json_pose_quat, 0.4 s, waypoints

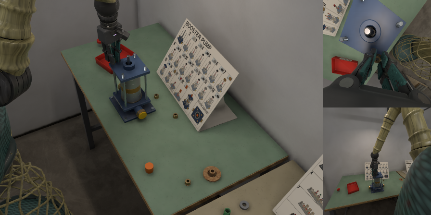R 479 -403 250, -1 0 -100, -81 58 1, 15. Base. Camera -584 -813 1112, 69 14 -71, 20 -98 0
{"arm": {"position": [0.479, -0.403, 0.250], "rotation": [0.005, 0.458, -0.889, -0.004], "gripper": 0.015}, "base": [0.000, 0.000, 0.000]}

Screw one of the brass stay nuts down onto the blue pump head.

{"arm": {"position": [0.480, -0.404, 0.244], "gripper": 0.012}}
